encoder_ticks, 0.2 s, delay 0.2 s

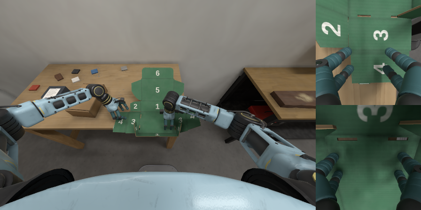R joints 48 24 -76 91 52 -86 -117, 424 -64 865, 0 0 -100, -100 0 0, 100, tips 19 -58 130, 19 58 131, -19 58 131, -19 -58 131. L joints 64 57 -90 91 99 -60 26, 454 221 903, -6 -39 -92, -100 1 6, 56, tips 19 36 131, 19 -36 131, -19 -36 131, -19 36 131. Torso joints 806. Base. Head 0 56. Camera 120 1 1495, 56 0 -83, 0 -100 0
2594,2322,1187,3078,2643,1071,718,100,19,-58,130,19,58,131,-19,58,131,-19,-58,131,2779,2699,1029,3082,3173,1362,2343,56,19,36,131,19,-36,131,-19,-36,131,-19,36,131,806,0,0,2048,2047,2686

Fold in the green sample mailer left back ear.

2585,2321,1181,3067,2632,1088,721,99,19,-57,131,19,58,131,-19,54,132,-19,-59,131,2804,2403,1050,2562,3272,1137,2169,56,18,36,131,19,-36,131,-19,-36,131,-19,36,131,805,0,0,2048,2046,2684
